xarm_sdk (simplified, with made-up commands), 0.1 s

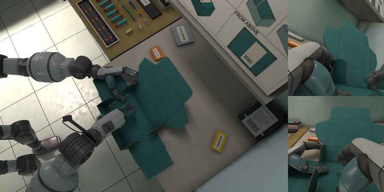R 670 -109 60, 10 51 -86, 99 -1 11, 102, tips 22 -4 153, 30 118 155, 6 118 155. L 760 -33 17, 31 -87 -38, -94 -21 -28, 75, tips 35 -14 153, 29 -110 154, 6 -108 154. Base. Camera 753 -398 934, 6 33 -94, 94 -34 -6
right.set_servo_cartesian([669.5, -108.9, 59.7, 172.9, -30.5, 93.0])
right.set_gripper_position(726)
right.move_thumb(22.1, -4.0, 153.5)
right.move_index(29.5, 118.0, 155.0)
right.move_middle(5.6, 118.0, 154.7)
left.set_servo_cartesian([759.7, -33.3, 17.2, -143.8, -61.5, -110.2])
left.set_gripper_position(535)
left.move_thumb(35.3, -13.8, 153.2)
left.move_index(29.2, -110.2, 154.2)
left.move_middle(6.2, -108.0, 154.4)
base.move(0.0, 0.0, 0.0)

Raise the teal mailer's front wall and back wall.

right.set_servo_cartesian([686.1, -114.3, 54.9, 186.7, -37.2, 85.8])
right.set_gripper_position(602)
right.move_thumb(21.1, 2.1, 154.6)
right.move_index(29.4, 118.9, 154.1)
right.move_middle(5.6, 118.0, 154.8)
left.set_servo_cartesian([758.3, -34.6, 11.3, -142.6, -60.3, -111.9])
left.set_gripper_position(564)
left.move_thumb(21.6, -8.6, 153.2)
left.move_index(30.1, -108.1, 154.5)
left.move_middle(6.3, -108.2, 154.4)
base.move(0.1, -0.1, 0.0)
